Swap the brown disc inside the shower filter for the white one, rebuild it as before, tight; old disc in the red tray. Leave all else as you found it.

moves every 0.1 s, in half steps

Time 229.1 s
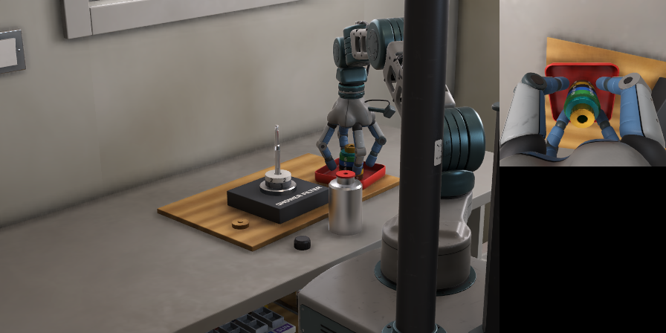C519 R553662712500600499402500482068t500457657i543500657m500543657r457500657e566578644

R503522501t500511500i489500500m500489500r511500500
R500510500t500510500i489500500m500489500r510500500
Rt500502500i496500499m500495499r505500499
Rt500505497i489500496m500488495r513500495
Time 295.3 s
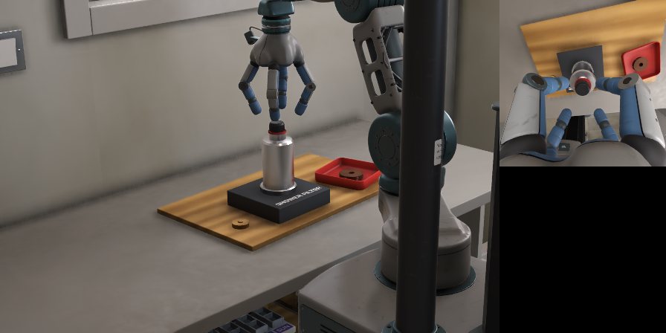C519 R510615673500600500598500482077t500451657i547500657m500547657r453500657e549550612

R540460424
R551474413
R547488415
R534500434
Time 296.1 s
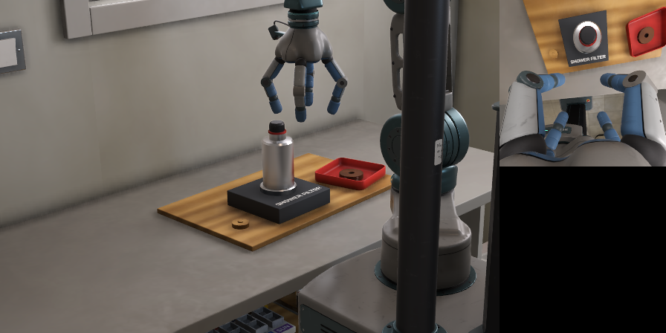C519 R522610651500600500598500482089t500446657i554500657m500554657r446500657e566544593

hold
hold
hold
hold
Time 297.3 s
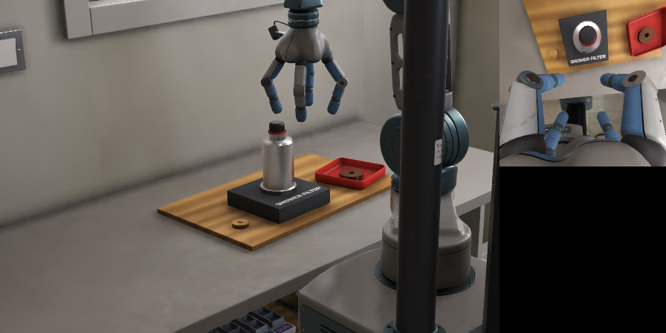C519 R522610651500600500598500482089t500446657i554500657m500554657r446500657e565544594

done
